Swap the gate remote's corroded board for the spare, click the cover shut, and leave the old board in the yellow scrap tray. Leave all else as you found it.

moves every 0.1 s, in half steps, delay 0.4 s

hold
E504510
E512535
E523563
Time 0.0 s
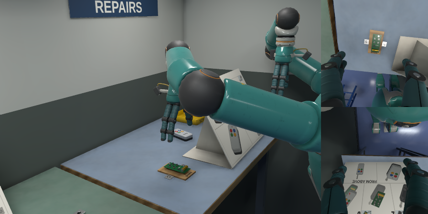C516 R603560507500600499446500416126t500425646i512574647m488574647e622533573 L510582469500600500553500585126t500575645i512426647m488426647e518535397

E529582
E528578
E520554
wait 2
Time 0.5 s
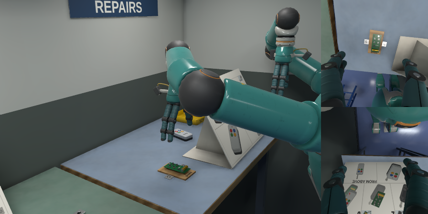C516 R603560507500600499446500416126t500425646i512574647m488574647e622533573 L510582469500600500553500585126t500575645i512426647m488426647e518535397

hold
hold
hold
hold
hold
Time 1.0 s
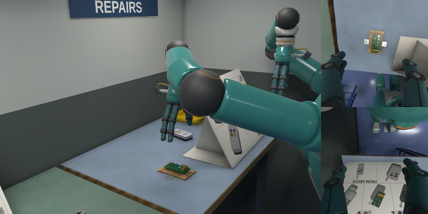C516 R603560507500600499446500416126t500425646i512574647m488574647e622533573 L510582469500600500553500585126t500575645i512426647m488426647e518535397

R500492500e478510495 L500492500e497504502
R502480499e463514490 L500478500e495502503
R502466499501500502500e477490491 L500464500501500502500e498492504
R502454499e497464492 L502452499e499484506
R502442499501500502500e509448492 L502438499e502472506
R502446499e513448494 L502442499e506466506
R502454499e514454496 L503454501501500502500e507466503
R500460500e514456496 L500458500e507464500
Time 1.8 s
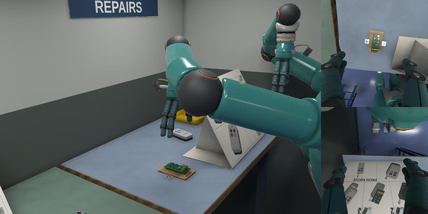C516 R603556507500600500446500416126t500425646i512574647m488574647e617534571 L510577469499600500553500585126t500575645i512426647m488426647e517534397

R501456497501500502500e518454495 L500454500e513458501
R502460499e517458494 L500460500e511462503
R502468499e516466495 L502468499e510470501
R500468500e518466495 L502466499e513468501
R500464500e525462494 L500464500e517462501
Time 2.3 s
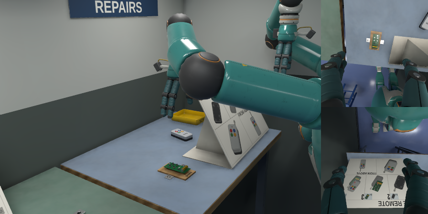C516 R604542507499600500446500416126t500425646i512574647m488574647e620520569 L510562469498600501553500585126t500575645i512426647m488426647e519525398

R500464500e528460492 L501466502e521462503
R498472501499500498500e532466491 L498476501499500498500e522468505
R495486503498500497500e530480495 L497494502e520480506
R493500504498500497500e516496499 L497510502498500497500e509498506
R495506503 L497514502e499508506
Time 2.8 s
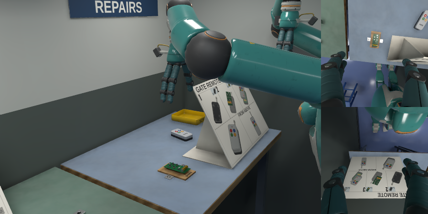C516 R604531507498600501446500416126t500425646i512574647m488574647e626509568 L511551469498600501553500585126t500575645i512426647m488426647e522515399

Le497508502
hold
hold
hold
hold
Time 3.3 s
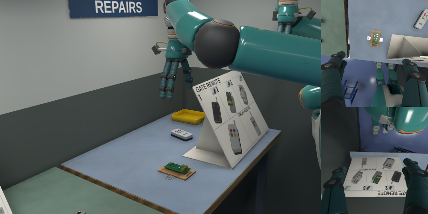C516 R603529507501600499446500416126t500425646i512574647m488574647e631506567 L510551469501600499553500585126t500575645i512426647m488426647e526512400

hold
hold
hold
hold
hold
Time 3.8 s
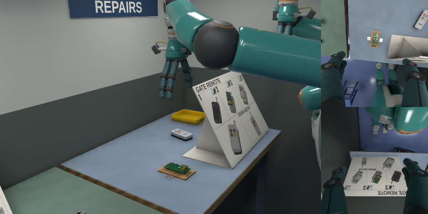C516 R603528507501600499446500416126t500425646i512574647m488574647e631505567 L510550470500600500553500585126t500575645i512426647m488426647e526512400

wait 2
B501500501
B509501505
B522502514
B536503523
B548505530
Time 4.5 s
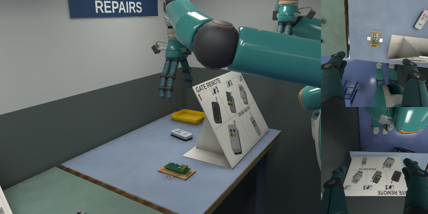C516 R603528507501600499446500416126t500425646i512574647m488574647e631505567 L510550469500600500553500585126t500575645i512426647m488426647e526512400

B556506534
B558507536
B557507536
B552506533
B543504528
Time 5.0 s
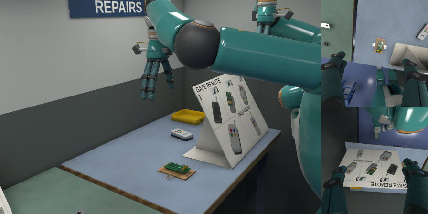C516 R583528512500600499453500412126t500425646i512574647m488574647e611505572 L493550467500600500546500589126t500575645i512426647m488426647e516512399

B531503520
B517502511
L509494497
hold
hold
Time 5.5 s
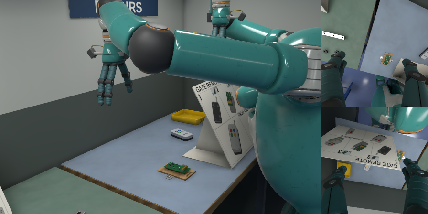C516 R548529515501600499464500407126t500425646i512574647m488574647e567505579 L464550460501600500535500594126t500575645i512426647m488426647e495512395

hold
hold
hold
hold
hold
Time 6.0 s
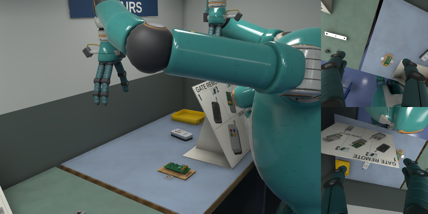C516 R547528515500600500465500406126t500425646i512574647m488574647e561505579 L464549458500600500534500594126t500575645i512426647m488426647e493511394

hold
hold
R497500499500510500500t500507500i500493500m500493500e510486503 L501504504501496496500t500492500i500508500m500508500
R495498498499520498500t500510501i500496501m500496501e518472504 L505506507502488493500t500488500i500512500m500512500e499494504
R490496495501534496500t500514504i500490503m500490503 L506512511502480487500t500489500i500511500m500511500e501490508
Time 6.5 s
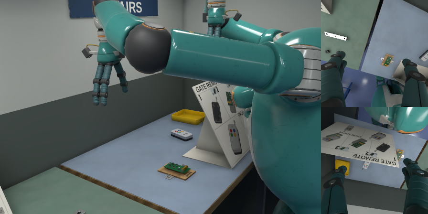C516 R546528515501600499465500406126t500425646i512574647m488574647e561505579 L463549458500600500534500594126t500575645i512426647m488426647e493511394

R485496495501548496500t500502499i500497499m500497499e509476497 L507514514504474482500t500491499i500511499m500511499e498498513
R481498494501556496500t500499499i500498499m500498499e518464498 L509520518504470477500t500493500i500510500m500510500
R481498494501560496500i500500498m500500498e518464496 L509522520502466476500t500494500i500504500m500504500
R483498494501560496500t500501499i500498499m500498499e511472494 L511520519499466475500t500494500i500504500m500504500
R482498496501560496500t500505501i500496501m500496501e516464490 L511518519499464475500t500497501i500507500m500507500
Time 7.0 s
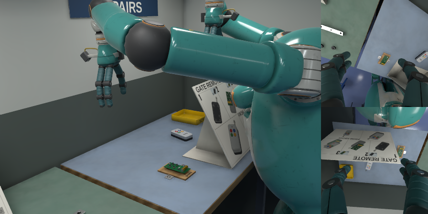C516 R544528514503600500447501415113t500436648i512567648m488567648e563501579 L464551460508600501523497597108t500563646i512438647m488438647e492511395

R482502498502562495500t500520502i500484502m500484502e514468491 L509522520499464473500t500502500i500502500m500502500
R482500496502562495500t500504501i500497501m500497501e507478491 L509518518497464474500t500499500i500501500m500501500
R482504498502560495500t500512501i500490501m500490501e501486491 L509520518494466472500t500488500i500508500m500508500
R481504501505560496500t500490498i500507498m500507498 L509520518493466470500t500497500i500499500m500499500
R481508501505560496500 L509524518493464470500
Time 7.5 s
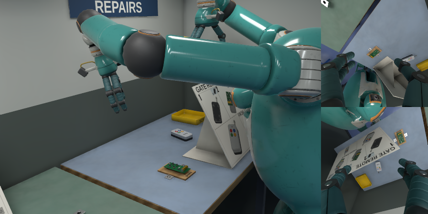C516 R539528513507600498410506457108t500437646i512563647m488563647e567492578 L467557466529595508490495599090t500555646i512448647m488448647e491515400

R481506501505560496500 L509518518492464471500t500505499
R482508502506562498500 L509518518489464470500
R482510504506562498500e507486495 L506520517489464470500
R482514504505560496500 L506520517487464471500
R482514504505560496500 L506520517486464469500
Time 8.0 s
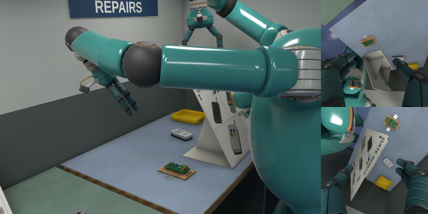C516 R534529513511599497402511514104t500439646i512560647m488560647e568488575 L470562471550585517457508590086t500552646i512449647m488449647e490521405

R483516506506560498500 L506522517486466469500
R482518509508560497500 L504520516486466467500
R483520511508562497500 L504520516484466468500
R483522511506562498500e504496501 L504520516483466466500
R483524513506560500500e509492501 L504520516483464466500
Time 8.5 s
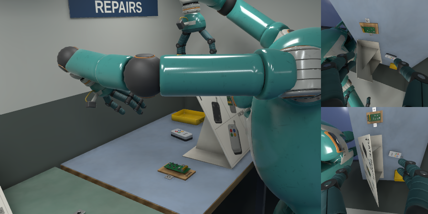C516 R529532514513599496426512566108t500437646i512562646m488562646e568486574 L473568476565571527435534568090t500554645i512447647m488447647e489527410

R483526513508560499500e504494499 L504522516481464466500
R484528514506560498500e501504504 L501522515481466465500
R484530514506560498500e496514508 L499522515481466465500
R485532518506562498500e501510508 L499522515480466463500
R485534518506562500500 L501520515482466462500
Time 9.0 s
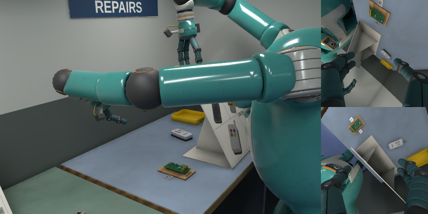C516 R525538517512599495475508596108t500436646i512562646m488562646e569485574 L474573481574553541433564538090t500554645i512447647m488447647e490535412

R487534517508560499500 L499522515482466462500
R488538519508560499500 L498524513480466463500
R487540522506560500500 L496524512479466461500
R487540524506562500500 L496524512479466461500
R487542524506562500500e504502505 L496524512479466459500
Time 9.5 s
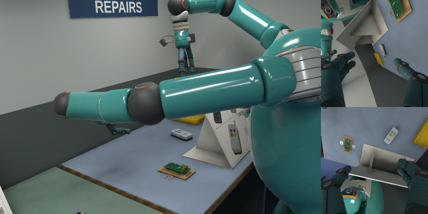C516 R520547522511599494532502595108t500436646i512562646m488562646e569487575 L474578485574536557453588504090t500554645i512447647m488447647e491543410

R487544524504560501500e503502503 L496524512479466459500
R490546525504560501500 L495526510480466458500
R491546527507562502500 L494522513480466458500
R491552529506562500500 L494530513478466457500
R491550529504560501500 L493526511480466456500
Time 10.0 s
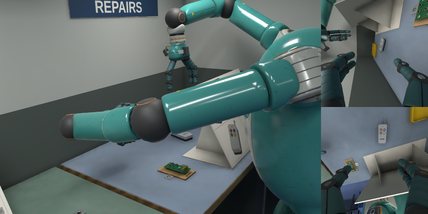C516 R517559528509599495579496561108t500436646i512562646m488562646e569488577 L473585489564523573492597476090t500554645i512447647m488447647e492550403

R491552529505560502500 L493528509480466456500
R494554530505560502500e499508504 L493530509480464456500
R495552532505560502500e499506503 L493528509480464456500
R495554532505562502500 L492530507481464454500
R495556532505562502500 L493530509482464456500
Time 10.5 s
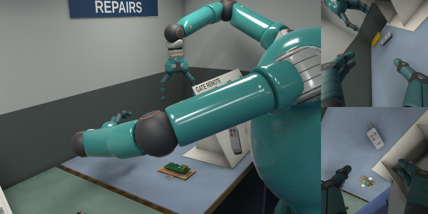C516 R514572535506600496600495508108t500436646i512562646m488562646e570491579 L472592493546517587540584463090t500554645i512447647m488447647e495555395

R497556533503560503500 L493532509482466456500
R497552533503556503500 L492528507482466457500
R498548530503552501500 L493526505484468461500
R499536522503540501500 L495520504489476470500
R500524513501526502500 L497514503492484479500
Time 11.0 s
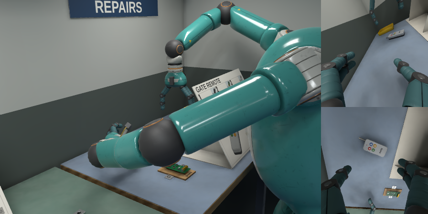C516 R513587544502600498587497451108t500436646i512562646m488562646e569495580 L469600496522520596581551471090t500554645i512447647m488447647e497557387

R498512507501512502500
L498500501499498498500
L500500500
hold
hold
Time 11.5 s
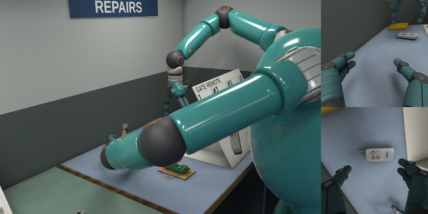C516 R513597550500600500564499423108t500436646i512562646m488562646e568499582 L467606497506526596597522488090t500554645i512447647m488447647e498556384

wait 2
R506508498
R511520496e495500498
R517534494
R521542492
R519546493500502500500
R515546494
R509540497
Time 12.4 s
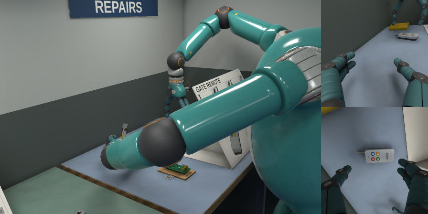C516 R514600550500600500563500423108t500436646i512562646m488562646e567499582 L467606497506526596597522488090t500554645i512447647m488447647e498556384

R502530499
R501522502
R501514502
hold
R500502500
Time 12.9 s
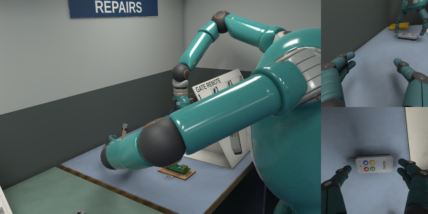C516 R518611548500600500563500422108t500436646i512562646m488562646e565504582 L467605497506526596597522488090t500554645i512447647m488447647e497556384

hold
hold
hold
Rt500506500i500495500m500495500
hold
Ri500495500m500495500
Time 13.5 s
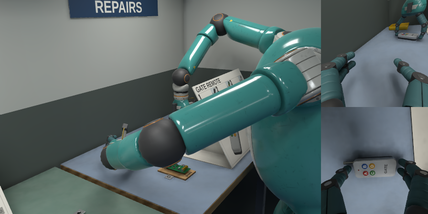C516 R518615549500600500563500422108t500436646i512562646m488562646e563506582 L467606497506526596597522488090t500554645i512447647m488447647e497556384

Ri500494500m500494500
Ri500494500m500494500
Rt500501499i500494500m500494500
Rt500503499i500494500m500494500
Rt500505501i500495501m500495501
Rt500520501i500486500m500486500
Rt500533499i500477499m500477499
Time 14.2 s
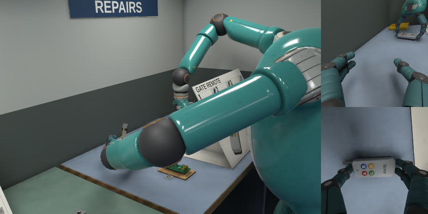C516 R518615549500600500563500422094t500442646i512554646m488554646e563506582 L467606497506526596597522488090t500554645i512447647m488447647e497556384

Rt500537497i500474498m500473498
Rt500538495i500471497m500471497
Rt500538495i500470497m500470497
hold
hold
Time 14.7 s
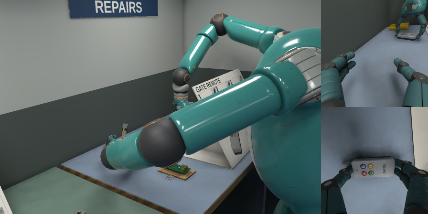C516 R518615549500600500563500422089t500444646i512551646m488551646e563506582 L467605497506526596597522488090t500554645i512447647m488447647e497556384

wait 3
R500498500
R500494500
R496486499
R490476497
R481470494500502500500
R467466491500508500500
R452470486499518498500
R440476477499528498500
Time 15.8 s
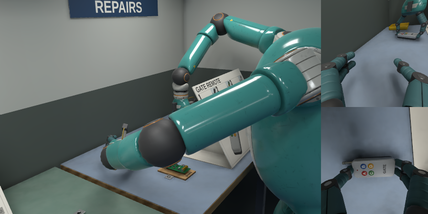C516 R518613548500600500563500422089t500445646i512551646m488551646e564506582 L467605497506526596597522488090t500554645i512447647m488447647e497556384

R432486472500534500500
R424494466500542500500e448508451
R420500463500546500500
R420500463501546502500
R423502464501544502500
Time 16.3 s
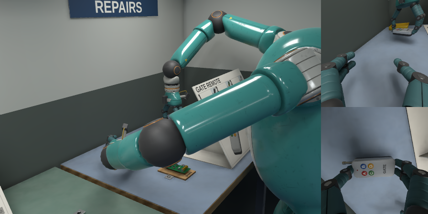C516 R507606545501600499552499415089t500445646i512551646m488551646e559504577 L467606497506526596597522488090t500554645i512447647m488447647e497556384

R426502465498542501500
R433510467498536501500
R442520470500528500500
R454528474501518502500
R470534481501510502500
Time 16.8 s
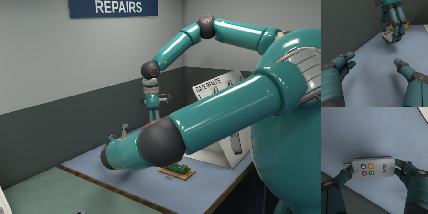C516 R486605536501600499513499401089t500445646i512551646m488551646e545509563 L467606497506526596597522488090t500554645i512447647m488447647e497556384

R481532488
R489524493
R495516498
R499512498
hold
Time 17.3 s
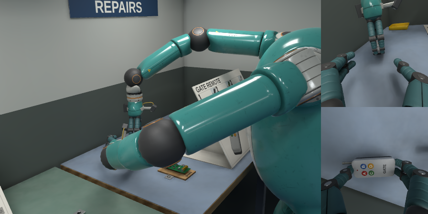C516 R472611528500600499490499401089t500445646i512551646m488551646e536520549 L467606497506526596597522488090t500554645i512447647m488447647e497556384

hold
hold
hold
hold
hold
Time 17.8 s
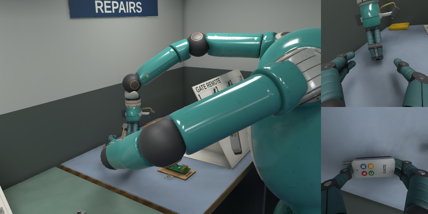C516 R471615527500600499490499401089t500445646i512551646m488551646e535523547 L467605497506526596597522488090t500554645i512447647m488447647e497556384

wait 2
L501502508
L504508516
L507514530
L510520539498500501500
L510522545
L509522548
L506522547
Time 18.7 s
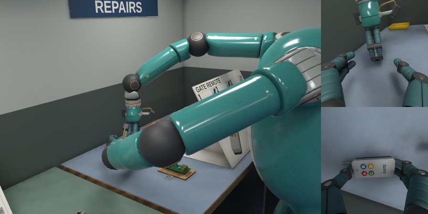C516 R470615527500600500490500401089t500445645i512551646m488551646e535523547 L468607499506526596597522488090t500554645i512447647m488447647e497556385

L506520545
L503518537
L502516529
L502514518
L502512510
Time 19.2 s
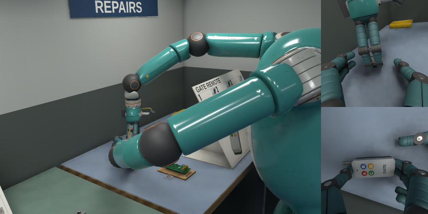C516 R470615527500600500490500401089t500445645i512551646m488551646e535523547 L470613512506527596597522487090t500554645i512447647m488447647e497562396

R501504502 L500510506
L499512503
hold
hold
hold
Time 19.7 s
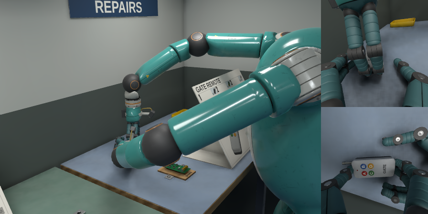C516 R471615527500600500490500401089t500445645i512551646m488551646e535523547 L471616517507527596597522487089t500554645i512447647m488447647e497565403

R500496500 L501500502
R500490500 L501494502
R499486503 L499492503
R499482503
hold
hold
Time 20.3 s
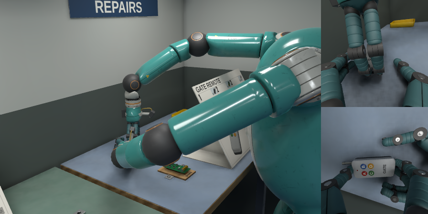C516 R471615527500600500490500401089t500445645i512551646m488551646e535523547 L471616518507527596597521487089t500553645i512447647m488447647e497565403

hold
hold
Lt500486500i500493500m500508500
Lt500474501m500521500
Lt500474500m500519501
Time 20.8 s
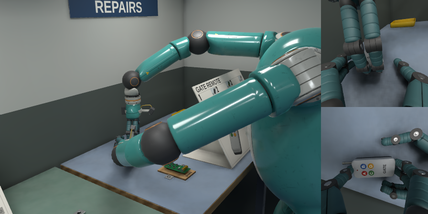C516 R470612527500600499490499401089t500445645i512551646m488551646e535522548 L471615518506527596597522488089t500554645i512447647m488447647e497564403

Lt500467491i500498500m500522498
Lt500467487m500521496
R502500499 Lt500469484m500521495
Lt500470483
Lt500472483m500523495
Lm500525494
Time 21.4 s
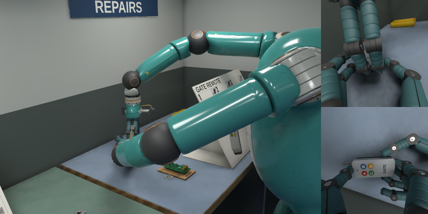C516 R470612527500600499490499401089t500445645i512551646m488551646e535522548 L471615518506527596597522488055t500527645i512441647m488467647e497564403

Lm500527494
hold
Lt500476486
L492498496500498500500
L501500496500492500500
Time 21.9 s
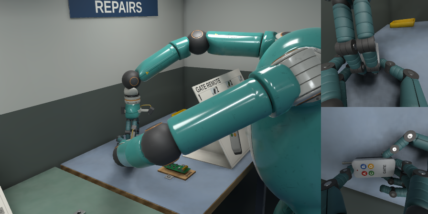C516 R470612527499600499488499401089t500445645i512551646m488551646e535521548 L472615518506527596597522488049t500518641i512441647m488463647e497565403

L507500495499484498500
L511500496499482498500
L511500496500484500500
R501496504 L507498495
R499492504
R500488506
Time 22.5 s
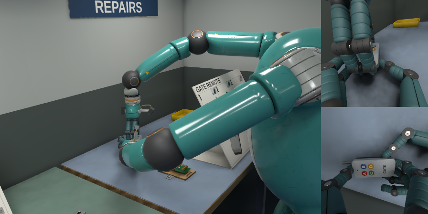C516 R470612527500600498489498401089t500445645i512551646m488551646e535521548 L473615518498527596598522496048t500516639i512441647m488461648e498566400

R500486506
R499486504
R497486503
R498486505500500500500 L498510494497498499500
R498484505
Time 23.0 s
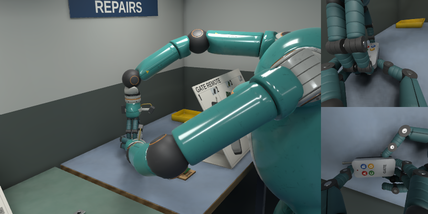C516 R471610527500600498490498401089t500445645i512552646m488551647e535521548 L474614518493526596598522501046t500513638i512441647m488458648e500569397

R499486504
R500492500
R500494500
R500494500
R500492500
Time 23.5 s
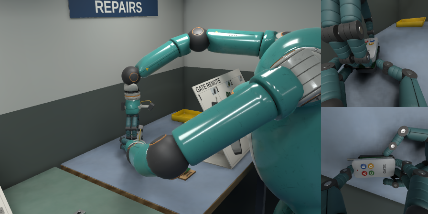C516 R470608527500600499489499401089t500445645i512551646m488551646e536519548 L474615517492527596598522501045t500511637i512441647m488457648e500569397

R500492500
R500488500 L500502500
R501484504 L500506500
R501476508 L500508500
R502474512 L500508500
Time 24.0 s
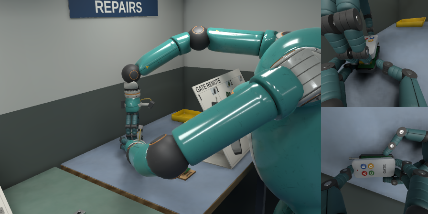C516 R470606527500600499490499401089t500445645i512551646m488551646e536518549 L474615517493527596598522501045t500511637i512441647m488457648e500569397

R501476515 L500506500
R500482513 L500506500
L500504500
R501498502
hold
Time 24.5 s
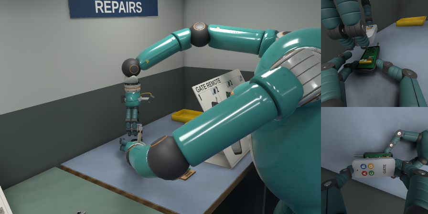C516 R471600529500600499490499401089t500445645i512551646m488551646e537514550 L474616517492527596598522501045t500511637i512441647m488457648e501570397

hold
R501496502 Lt500491495m500518498
R501488504 Lt500499500m500500501
R503476503502500499500 Lt500501503i500498500m500499500
R506466504504498501500 Lt500502504i500497500m500498500
R515450505508496499500 Lt500502504i500496500m500498500
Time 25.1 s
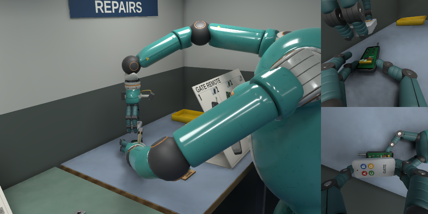C516 R471598531500600499490499401089t500445645i512551646m488551646e538513551 L474617517492527596598522501045t500511637i512441647m488457648e501571397

R525434504515494499500 L500498500t500504503i500499500m500497500
R533420503521492499500 L501496496t500507503i500502500m500497500
R539414501525490497500 L500494489t500519505i500504500m500497499
R540410500525490497500e527424480 L497494475t500526504i500506500m500497499
R540410500525490497500 L496492459t500527503i500506500
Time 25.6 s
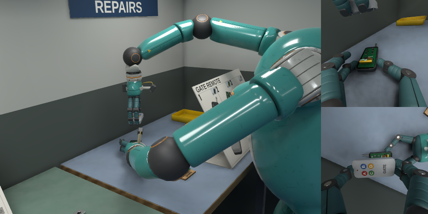C516 R473589532501600504491504400089t500445645i512551646m488551646e540507552 L474617517493527596598522501051t500514641i512438647m488453648e501571397

R539408501526490497500 L495488444t500520500i500507500m500498499
R541412502526490495500 L493490434t500513499
R544410497526488497500 L491478429t500508499
R549414493526488497500 L492468426i500501500
R558424485528490496500 L493460428
